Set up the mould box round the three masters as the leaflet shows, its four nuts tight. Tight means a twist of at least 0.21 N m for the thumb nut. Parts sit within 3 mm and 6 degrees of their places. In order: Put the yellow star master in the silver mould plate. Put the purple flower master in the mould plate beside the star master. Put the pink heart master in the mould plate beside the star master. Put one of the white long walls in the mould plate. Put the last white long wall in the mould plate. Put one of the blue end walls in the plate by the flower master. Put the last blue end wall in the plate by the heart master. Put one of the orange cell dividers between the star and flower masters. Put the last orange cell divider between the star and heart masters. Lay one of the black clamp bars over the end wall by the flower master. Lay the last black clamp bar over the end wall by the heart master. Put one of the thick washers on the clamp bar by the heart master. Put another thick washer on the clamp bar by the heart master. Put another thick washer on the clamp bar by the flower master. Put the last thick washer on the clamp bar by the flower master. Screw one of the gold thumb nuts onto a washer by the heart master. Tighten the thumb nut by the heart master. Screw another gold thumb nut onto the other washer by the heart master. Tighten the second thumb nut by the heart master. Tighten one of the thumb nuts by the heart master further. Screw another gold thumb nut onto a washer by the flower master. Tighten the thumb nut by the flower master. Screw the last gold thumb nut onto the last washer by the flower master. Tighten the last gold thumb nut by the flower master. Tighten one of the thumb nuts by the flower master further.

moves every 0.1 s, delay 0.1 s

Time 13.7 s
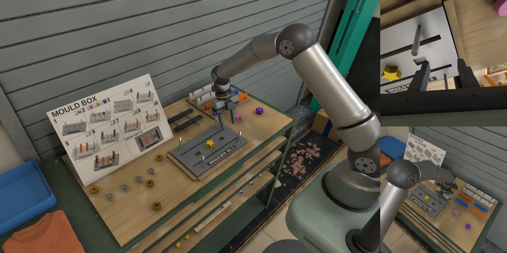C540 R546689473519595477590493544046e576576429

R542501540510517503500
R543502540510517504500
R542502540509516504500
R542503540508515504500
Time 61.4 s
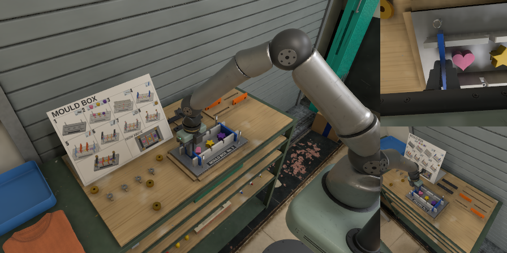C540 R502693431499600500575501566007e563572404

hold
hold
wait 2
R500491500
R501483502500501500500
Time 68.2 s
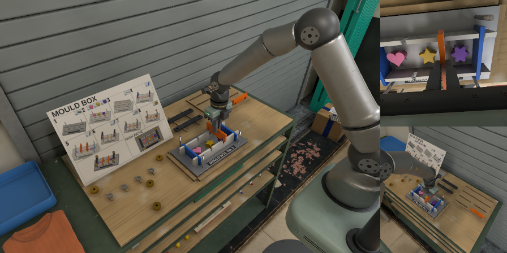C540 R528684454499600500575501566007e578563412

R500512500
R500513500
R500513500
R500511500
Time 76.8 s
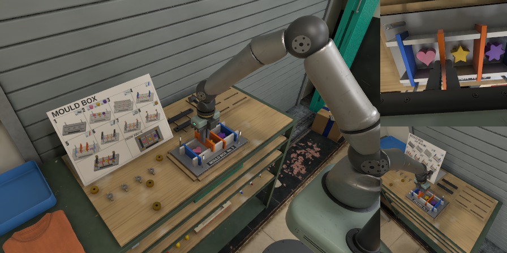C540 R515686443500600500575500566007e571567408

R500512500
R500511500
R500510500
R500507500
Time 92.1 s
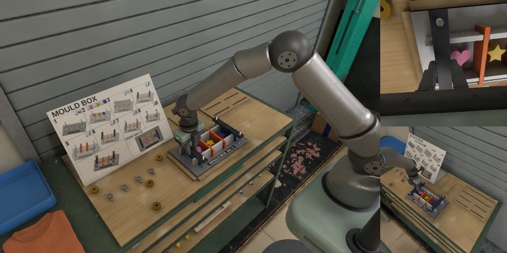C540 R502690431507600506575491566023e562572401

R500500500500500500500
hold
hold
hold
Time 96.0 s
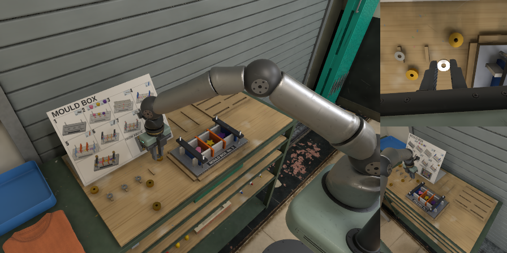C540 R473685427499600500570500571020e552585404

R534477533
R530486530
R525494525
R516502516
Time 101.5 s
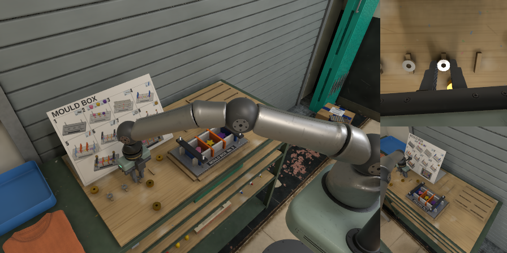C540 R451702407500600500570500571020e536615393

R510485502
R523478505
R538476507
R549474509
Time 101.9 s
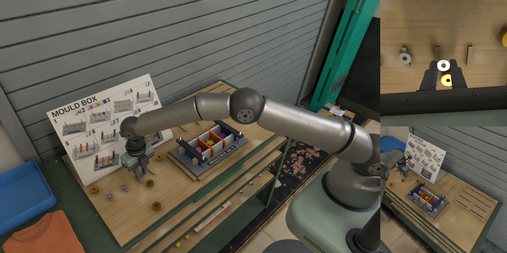C540 R459695409499600500570500571020e543597394

R555474510
R557475510
R558477510
R558480510
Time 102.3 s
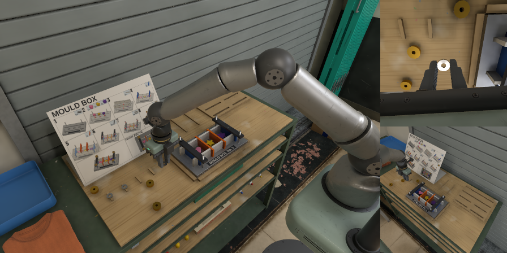C540 R480685412499600500570501571020e555578395

R558482511
R552487510
R543494508
R529502505
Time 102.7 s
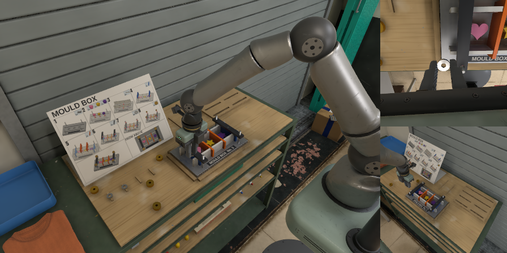C540 R507677417499600500570500571020e575560396

R516507503
R506505501
R502502500
hold
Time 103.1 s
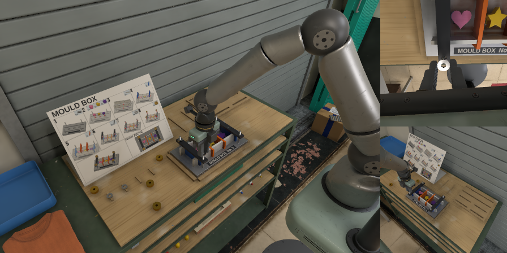C540 R513679418500600500570500571020e576559397

hold
R500503500
R500507500
R500510500
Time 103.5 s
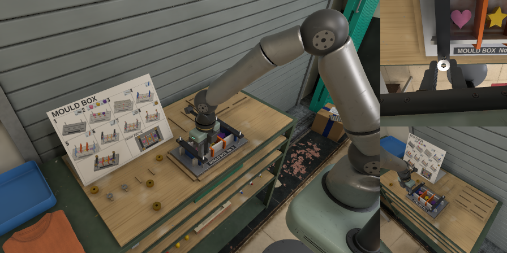C540 R513680418500600500570500571020e576559397

R500511500
R500512500
R500512500
R500507500
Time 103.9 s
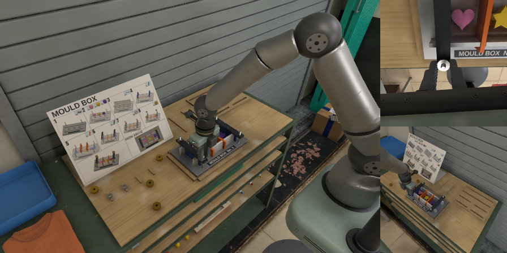C540 R513685418500600500570500571020e573561398

hold
hold
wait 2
R500500500500500500511
hold
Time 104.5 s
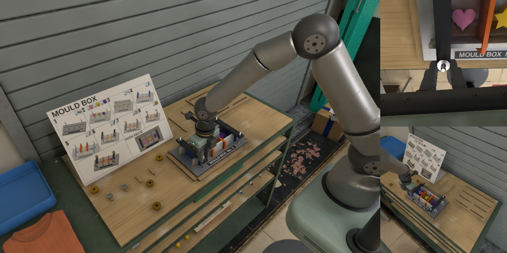C540 R513686418500600500570500571020e572562398

hold
hold
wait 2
R500491500
R498483500
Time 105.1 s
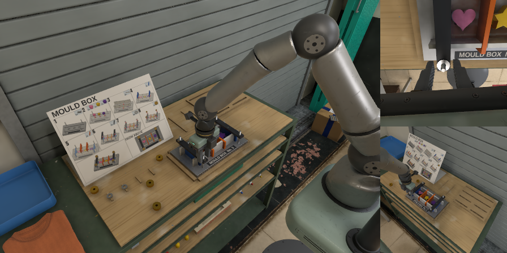C540 R513686418500600500570500571031e572562398

R493481498
R485485496500500500503
R470492492501500501500
R456500488
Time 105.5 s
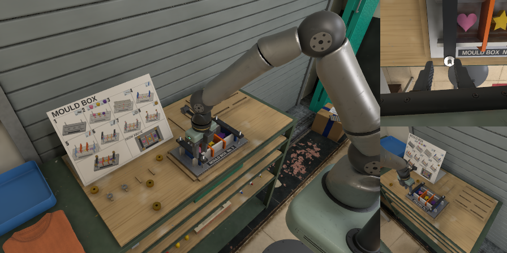C540 R508678417499600501570500571034e574560396

R448507485501500501500
R445510485502500502500
R444512484502500502500
R444514484502500502500
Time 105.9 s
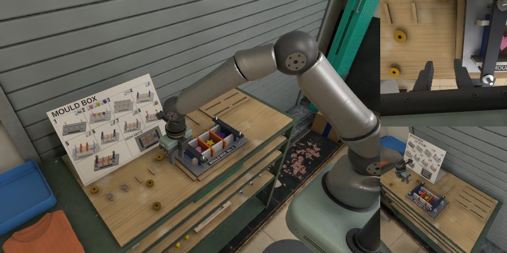C540 R485681410498600503570500571034e562570394

R444516485502500502500
R445517485502500503500
R446519485
R447519485501500502500
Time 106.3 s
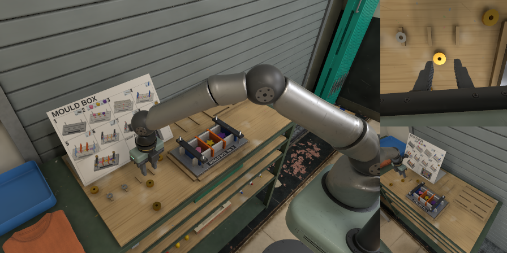C540 R461688404495600505571500571034e546588389

R453519487502500502500
R463517490
R475513493501499502500
R485511497
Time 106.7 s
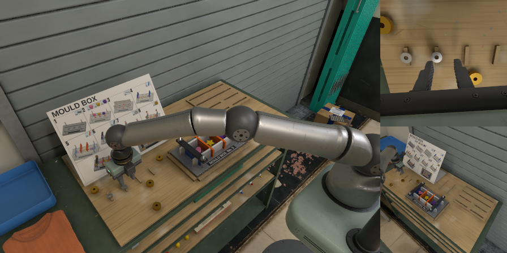C540 R442696398494600507570499571034e535617386

R493505499500500501500
hold
hold
hold
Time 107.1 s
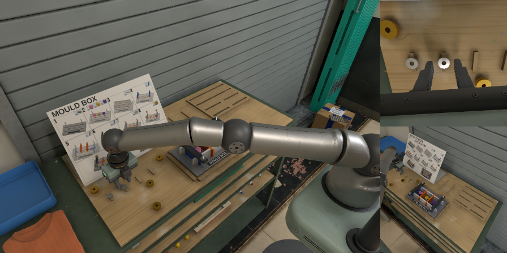C540 R440698398493599507570500571034e533627385

R500505501
R500509501
R500510500
R499507500
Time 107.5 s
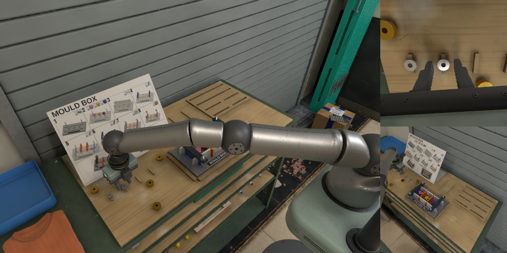C540 R440700398493599507570500571034e533628385

R500504500
hold
hold
R499500500500500500465
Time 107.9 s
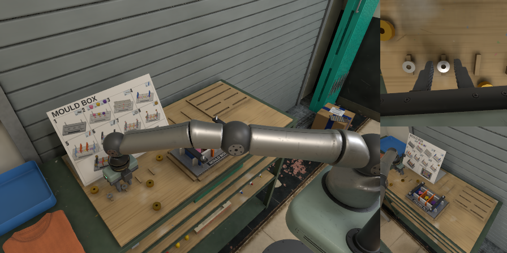C540 R440702398493599507570500571034e533630385

hold
hold
hold
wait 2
R503490502
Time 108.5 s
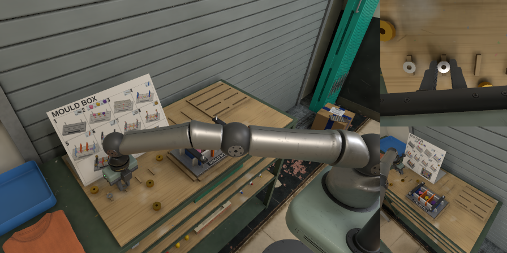C540 R439702398493599507570500571020e533631385

R506480505
R515473514
R524474523
R533474531
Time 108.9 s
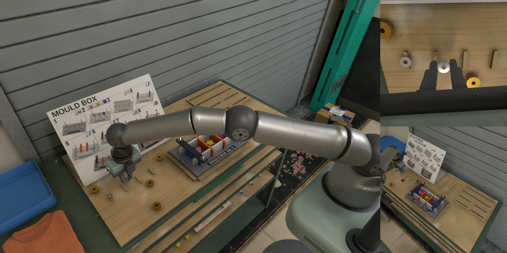C540 R444693402492599508570500571020e535617387

R540477535
R545480539
R547484541
R546487542
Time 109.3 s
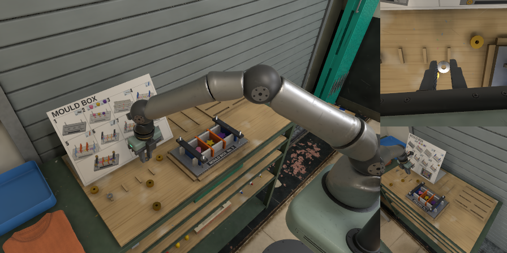C540 R465683421492599507570500571020e549586396

R546488541
R547490541
R547491542
R546492542
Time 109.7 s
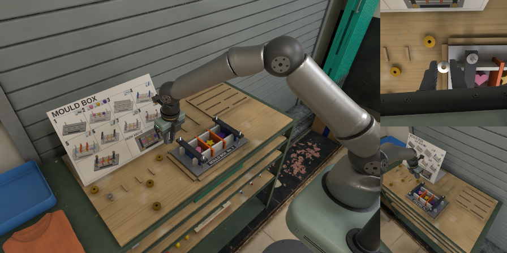C540 R485678439492599507570500571020e562574405

R546493542
R546495542
R547496543
R547498543
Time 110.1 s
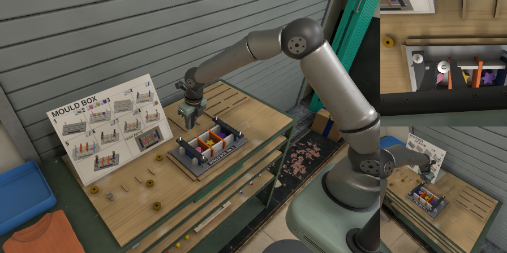C540 R506675458492599507570500571020e574567413

R546500542
R542502539
R537504533
R527507524
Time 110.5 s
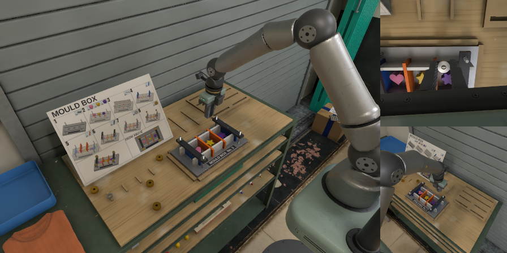C540 R525676475493599507570500571020e583565421

R516509515
R507507507
R503503502
hold
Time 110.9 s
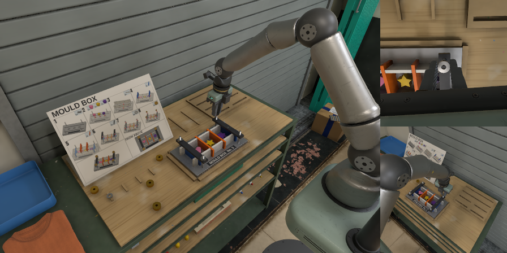C540 R529679479493599507570500571020e584566424

hold
hold
R500503501
R500507501500500501500
R499510501
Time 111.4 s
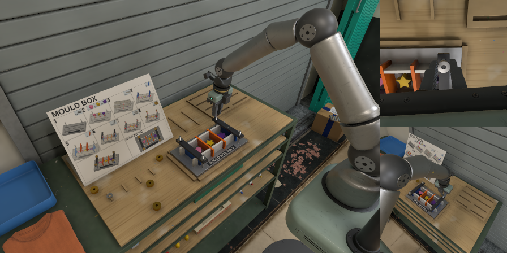C540 R530680479493599508570500571020e584566424

R500511500
R500512500
R500511500
R500507500
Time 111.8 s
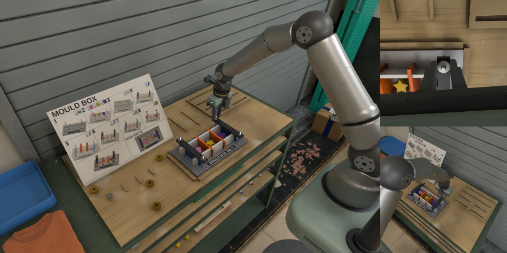C540 R529685480492599508570500571020e583569426

hold
hold
hold
R500500500500500500511
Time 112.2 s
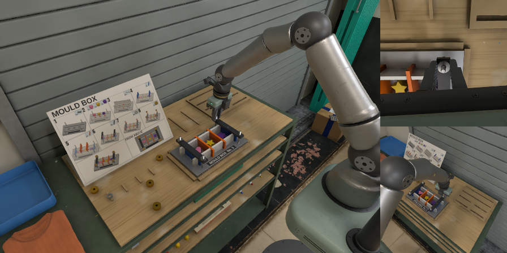C540 R529686480492599508570500571020e582569426

hold
hold
hold
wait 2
R500490500
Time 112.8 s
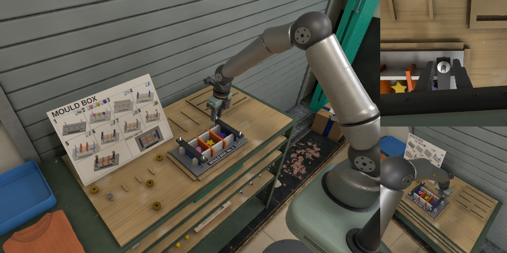C540 R529686480492599508570500571031e582569426

R499481499
R493478494
R484480486501499501503
R472485475501498501500
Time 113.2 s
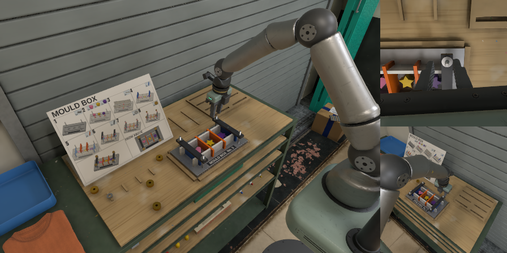C540 R526677477491599508570500572034e584565422

R461490465501498501500
R455496460501497502500
R454499458501497502500
R455501459501497502500
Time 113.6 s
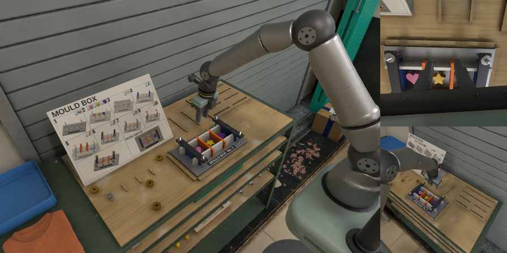C540 R510675462489599509567501574034e579565415

R454503459501496502500
R454504459502496503500
R454505458502496503500
R454506458502496503500
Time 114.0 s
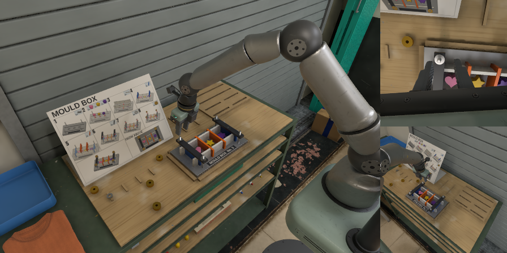C540 R487676441484598511562501578034e566570405

R455508460502497503500
R455509459501497502500
R455509459501496502500
R455510459502496503500
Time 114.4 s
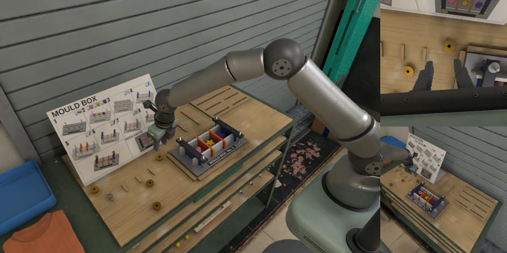C540 R467680423481597512558501581034e554579396

R455511459502496503500
R455512459502496503500
R455514460502497503500
R456516461502497502500
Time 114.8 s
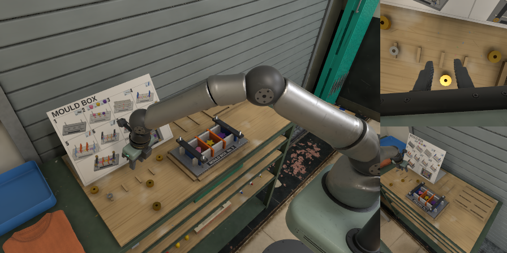C540 R447685405476596514553501584034e543594386

R457518462502497502500
R463519467501497502500
R470519474501498502500
R481517484
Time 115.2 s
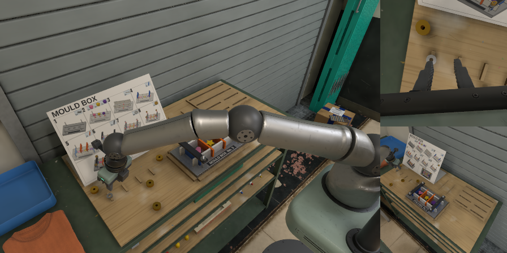C540 R430694390474595515550500586034e534619379

R490513491500499501500
R496506497
hold
hold
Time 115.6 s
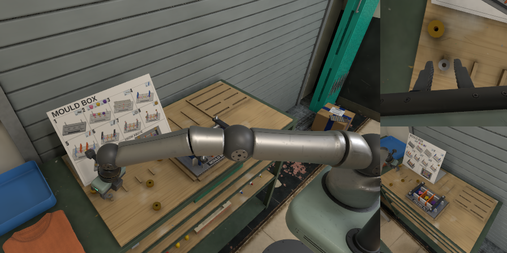C540 R428697388473595515549500587034e533627378

hold
R500505501
R499510501
R499511500
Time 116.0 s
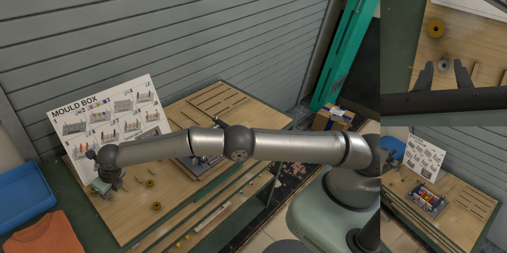C540 R428700388473595515549500587034e533629378

R500508500
hold
R500502500
hold
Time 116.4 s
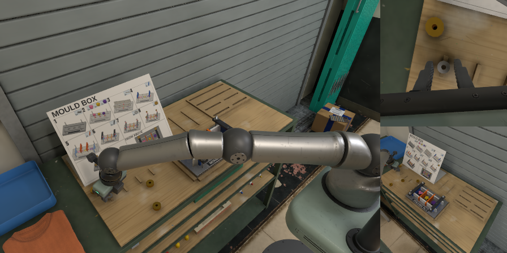C540 R428702388473595515549500587034e533630378

R500500500501500500465
hold
hold
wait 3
R503493501
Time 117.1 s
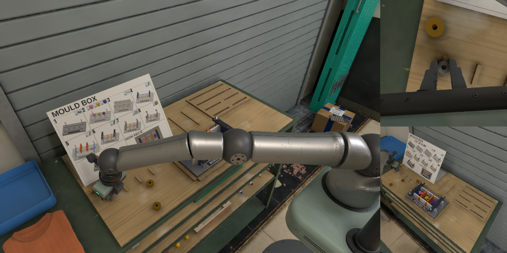C540 R428702388473595516550499587019e533630377

R507486504
R517483510
R527485515
R538484519
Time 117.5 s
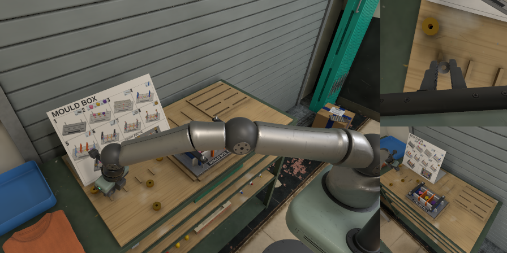C540 R433697391473595516549500587019e536610379

R546484523
R551486527
R553488528
R553489527
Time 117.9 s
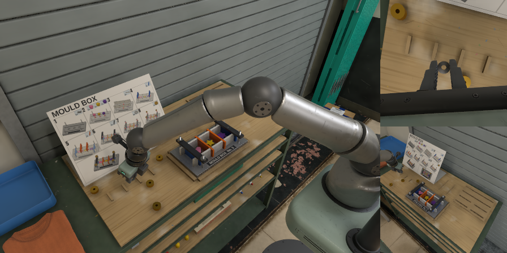C540 R450690400472595516549500587019e545590383

R553489527
R553490527
R552490527
R552491527
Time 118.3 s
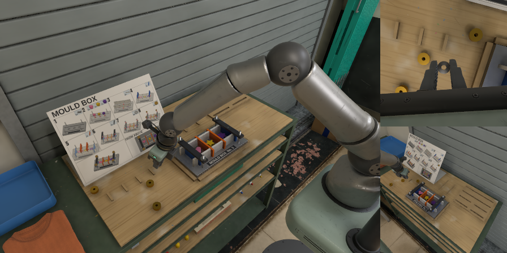C540 R474685412473595516549500587019e558572389

R552491528
R552491528499500500500
R552492528
R552493528
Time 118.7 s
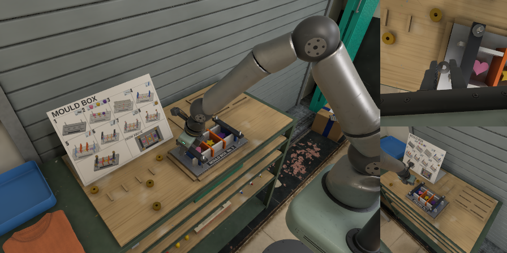C540 R500680426472595515549500587019e577558397

R552493527
R552494527
R552495528
R552496528
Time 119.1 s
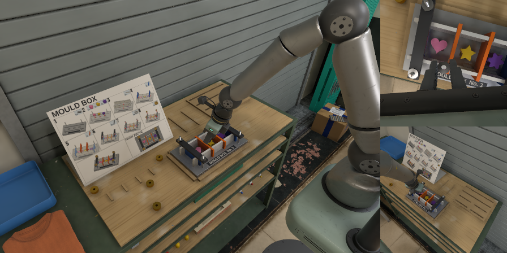C540 R520678437472595515549500587019e589553402

R552497527
R547499524
R540502521
R529505516
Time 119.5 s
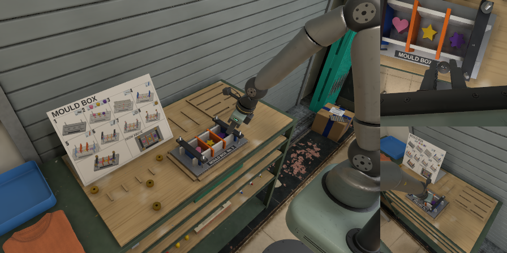C540 R543676448472595515549500587019e604549407

R518507510
R508506505
R503503502
hold
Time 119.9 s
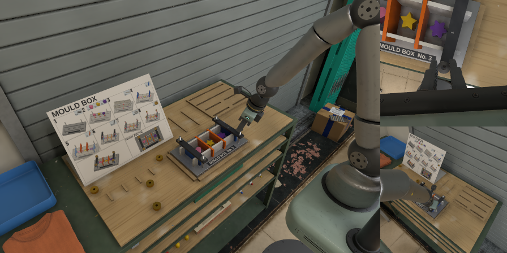C540 R552679453473595515549500587019e609550411

hold
hold
R500503500500501499500
R500506500
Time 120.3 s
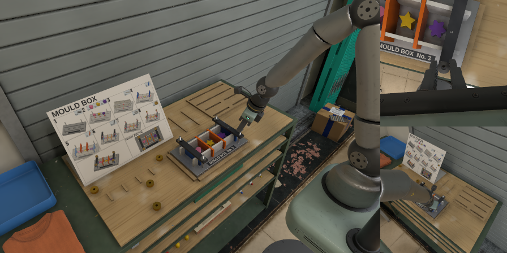C540 R552680453473595515550500587019e608550411

R500509500
R501510500
R500511500
R500511500
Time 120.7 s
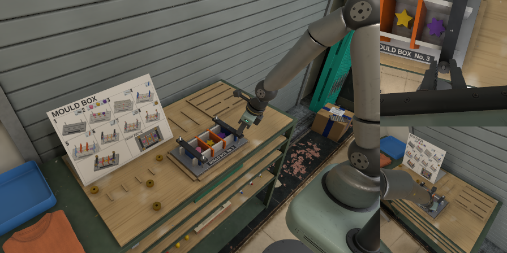C540 R552683453474595515550500587019e606551413

R500507500
hold
hold
hold
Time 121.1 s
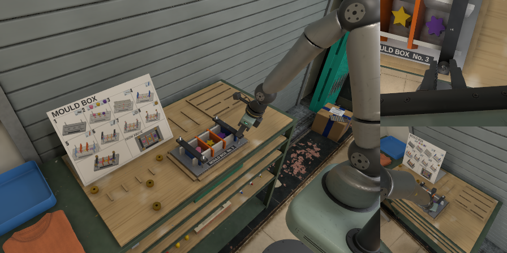C540 R552686453474595515550500587019e604552415

R500500500500500500512
hold
hold
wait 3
R500491500
